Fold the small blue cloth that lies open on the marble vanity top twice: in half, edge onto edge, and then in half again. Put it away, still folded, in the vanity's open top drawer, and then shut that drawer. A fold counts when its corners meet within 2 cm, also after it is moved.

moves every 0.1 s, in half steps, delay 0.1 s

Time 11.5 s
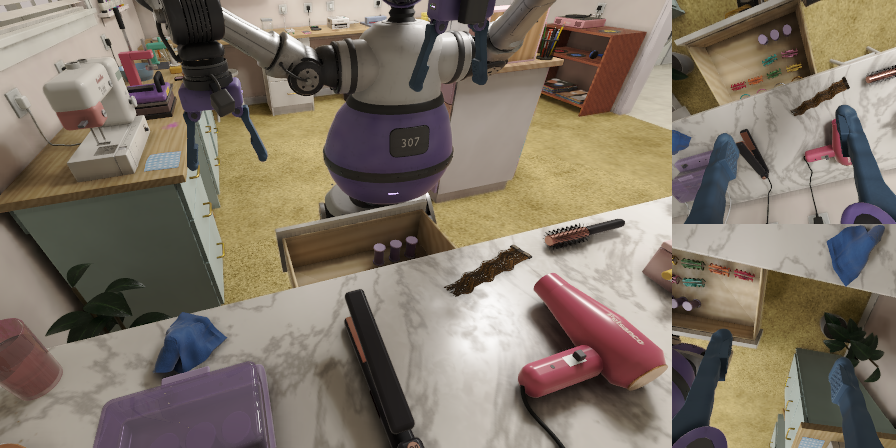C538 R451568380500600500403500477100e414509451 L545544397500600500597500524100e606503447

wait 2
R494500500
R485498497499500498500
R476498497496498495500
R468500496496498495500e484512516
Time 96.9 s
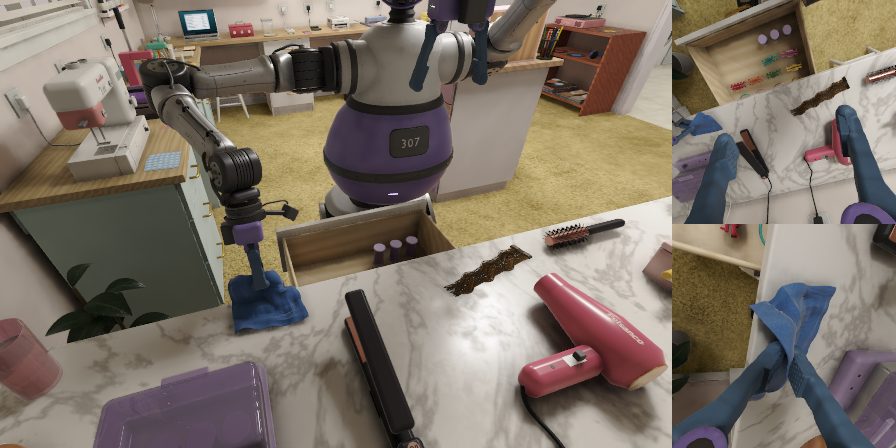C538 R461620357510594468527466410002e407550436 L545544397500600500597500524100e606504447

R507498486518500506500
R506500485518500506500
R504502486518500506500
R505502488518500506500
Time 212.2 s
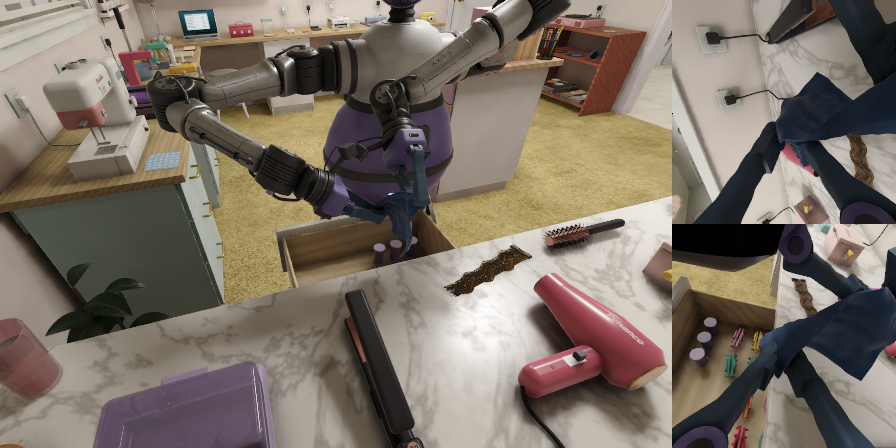C538 R519601384582555512519493402002e413557428 L533585369517553417473584548001e591519438

R494500502495500507500 L500502503501502502500
R488502502489502512500 L499504508505504503500
R484500500486504514500 L500504513507506505500
R482500500486504514500 L502504514508508506500
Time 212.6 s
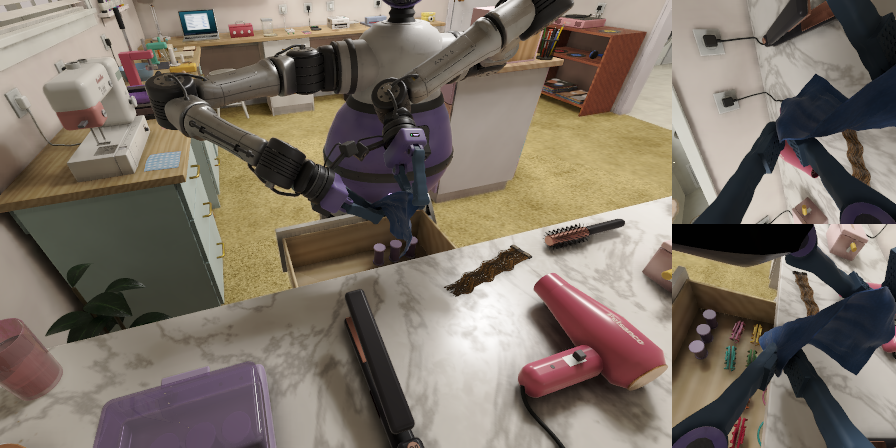C538 R518601384579560508519489402002e412556429 L533586370515555418472582550001e592519438

R480500498484504516500 L500506516508508506500
R479500500484504519500 L500508516509508508500
R479500500483504520500 L498512520511508507500
R479498497481504521500 L500512521511508507500
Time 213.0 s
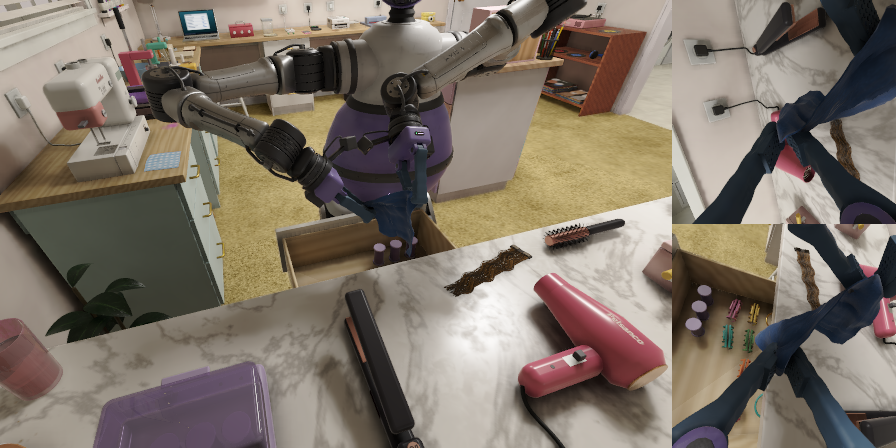C538 R513601384571571498518480404002e410553432 L533587373506561421471577557001e598518438

R479498497481504521500 L498512523509508508500
R479498497481506521500 L499512524509508508500
R479496497481506521500e498480507 L498512525511508507500
R479494494481504521500e497484505 L495514525512510508500
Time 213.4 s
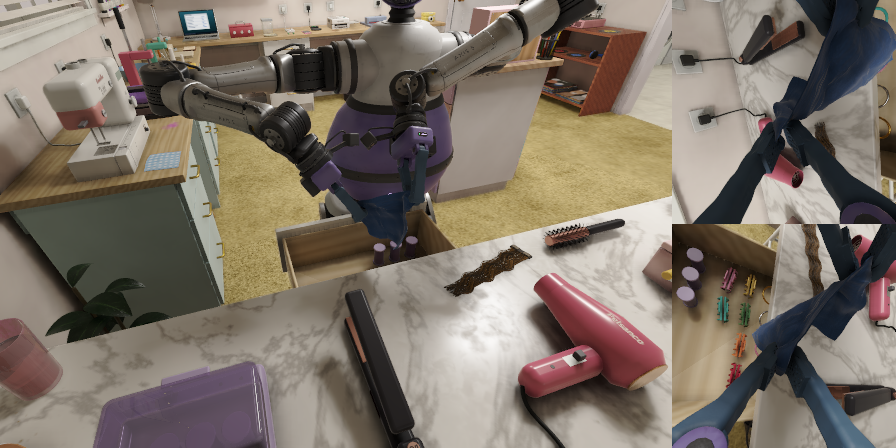C538 R509600383559580485518468407002e409551434 L533590379498567426471571564001e603519437

R482494494481504521500e503488500 L494514524511510507500
R485494494481506521500e503488497 L494514524509508508500
R486492496480506520500 L494514524509508508500
R486494496481504518500 L491512521509508508500
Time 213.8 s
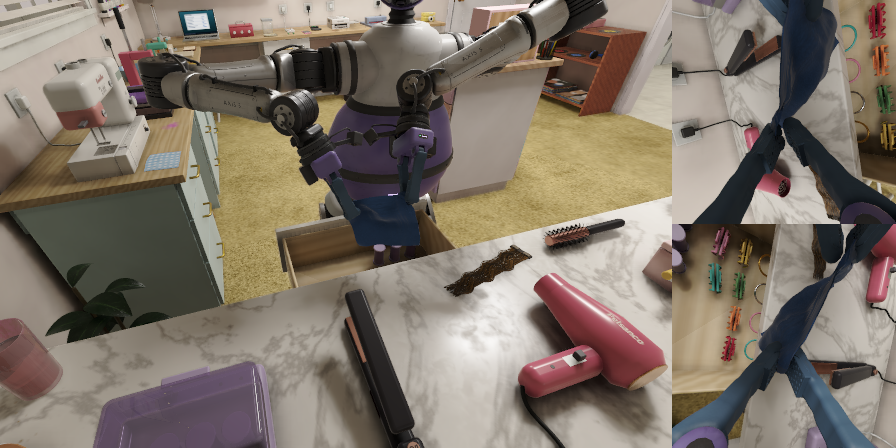C538 R505599382545584470521458412002e409548435 L531593384489572431472564571001e608520437

R489496496486504517500 L490514519510508505500
R490496498486504517500 L491512518508506506500
R492496499486504514500 L493510516508506506500
R494498500489502512500 L493508514507506505500
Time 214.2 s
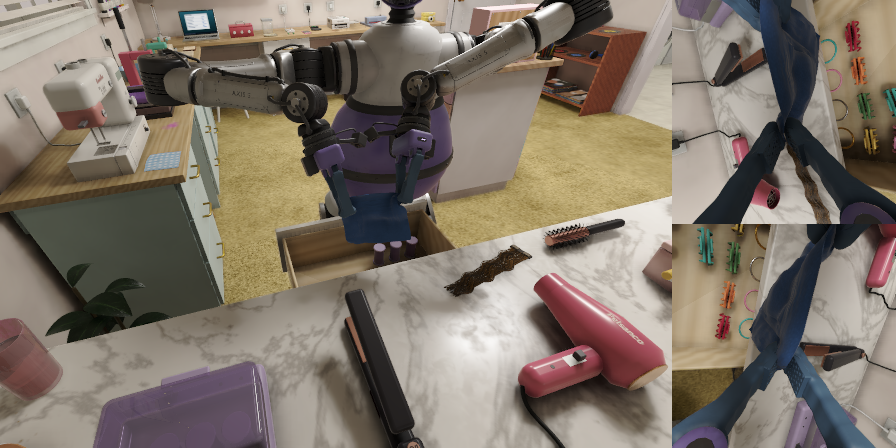C538 R502598382531585458524450417002e410546433 L529596388481576438473557577001e612522436

R496500498494502508500 L495506507
hold
L500500500
hold
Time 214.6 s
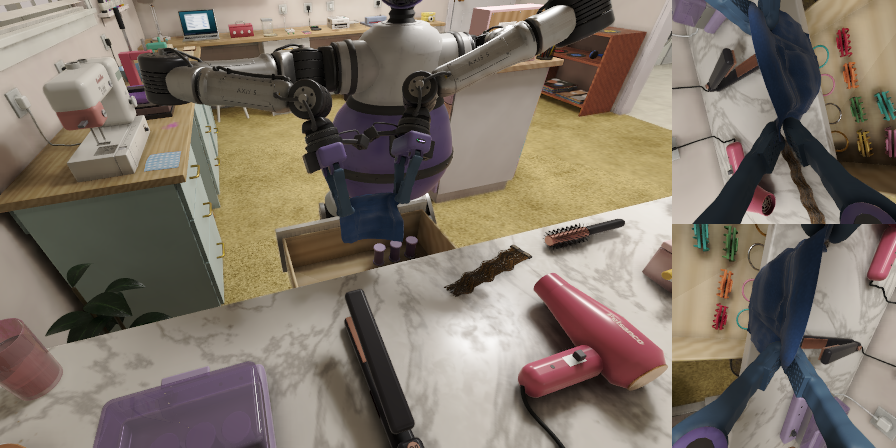C538 R502598381528585455525448418002e411545432 L528597389480577439473556579001e612523436

hold
hold
hold
hold
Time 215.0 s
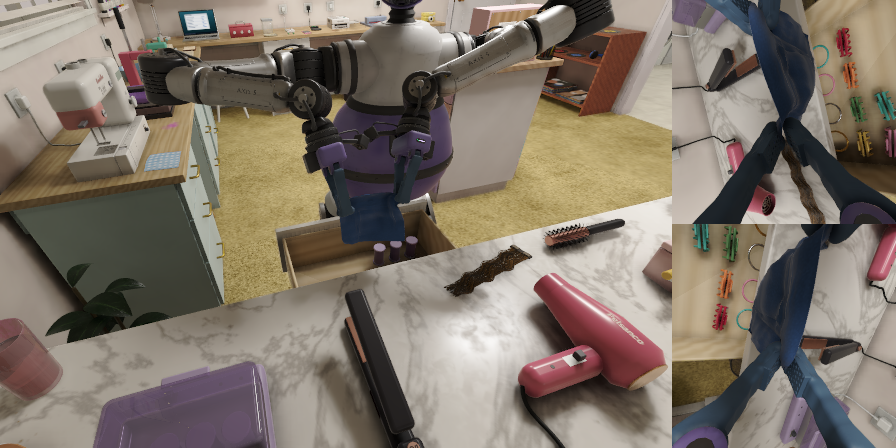C538 R502598381528585455525448418002e411545432 L528597389480577439473556579001e612523436

hold
hold
hold
hold
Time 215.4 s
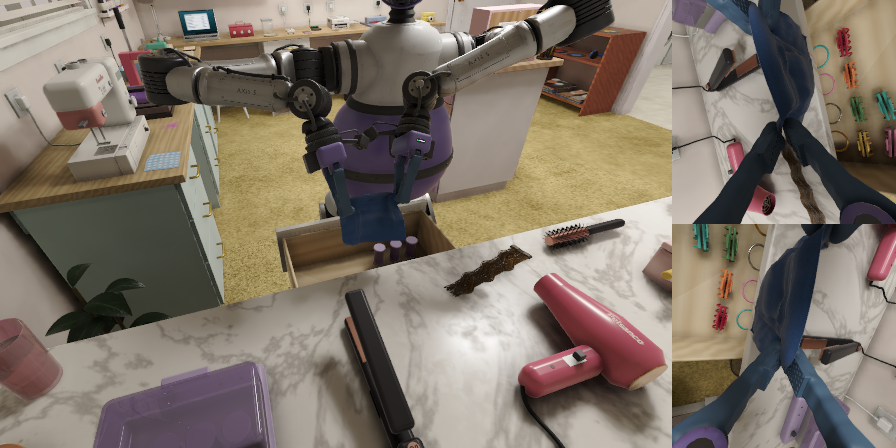C538 R502598381528585455525448418002e411545432 L528597389480577439473556579001e612523436

hold
hold
hold
hold
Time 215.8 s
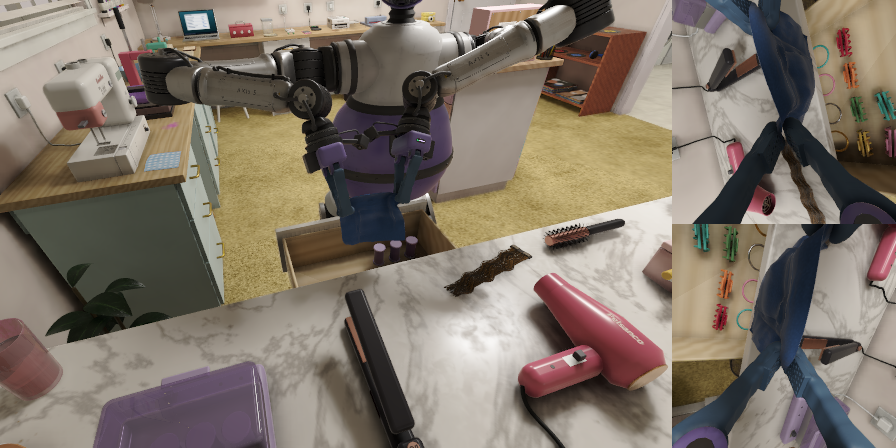C538 R502598381528585455525448418002e411545432 L528597389480577439473556579001e612523436

hold
hold
R500502500 L500502500
R500514500 L501514502
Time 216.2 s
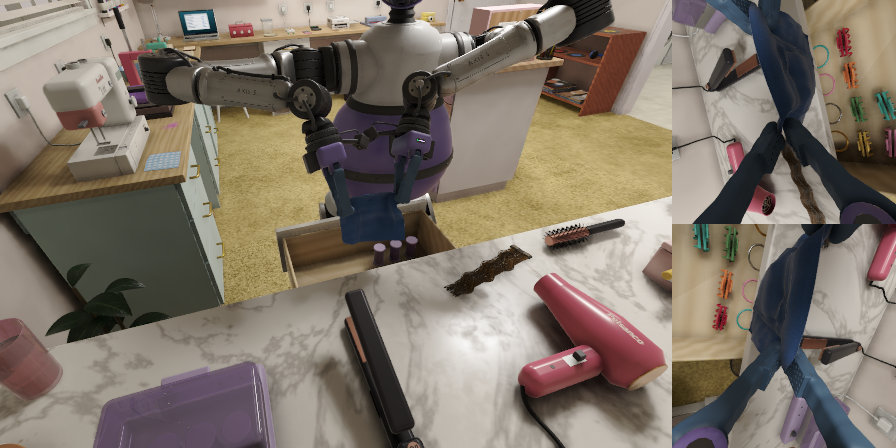C538 R502598381528585455525448418002e411545432 L528597389480577439473556579001e612523436

R498528501 L501530502
R498540501 L498540501
R500546503 L498546501
R500548503 L500548503
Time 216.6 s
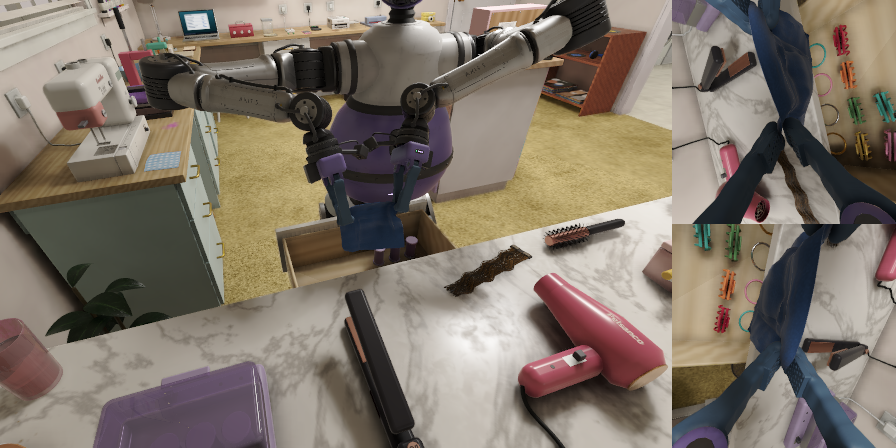C538 R502604382528585455525448418002e411547432 L528603390480577439473556579001e611526435

R498550501 L500550503
R500550500 L501550502
R498546501 L501546502
R498540501e503508495 L500540503
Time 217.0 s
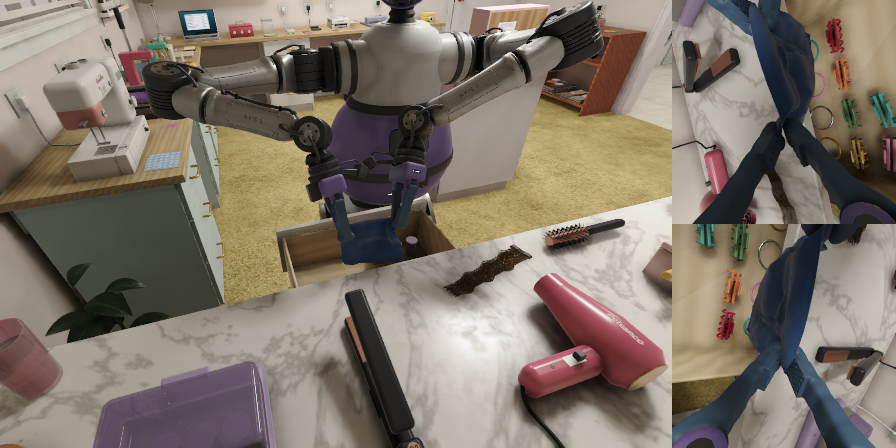C538 R502615382528585455525448418002e411551431 L528614390480577439473556579001e609533432

R500534500e506504492 L500534500
R502520490 L504520489
R504508481497500500500 L506508479499502498500
R506502474 L508502475
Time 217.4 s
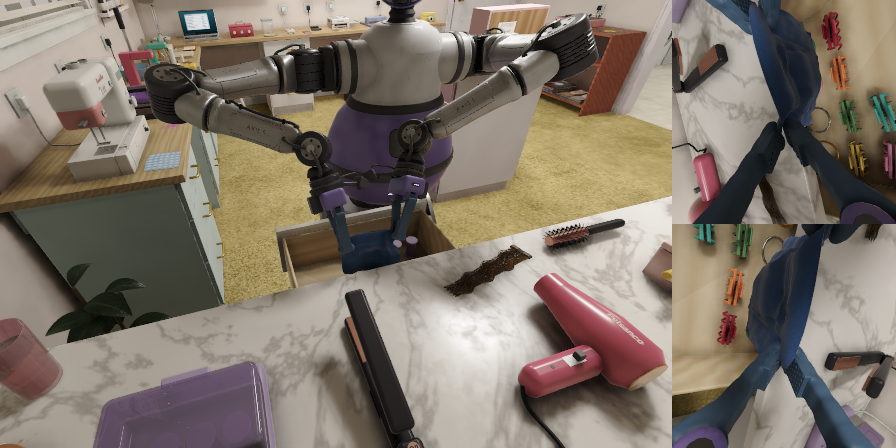C538 R502621380528585455525448418002e413552429 L529620389480576439474556579001e608537431

R508500469497500500500 L510500471496502498500
R511500467496500498500 L511502467496502498500
R510500465496500498500 L512502464496502498500
R509500464494498500500 L510502463497502497500
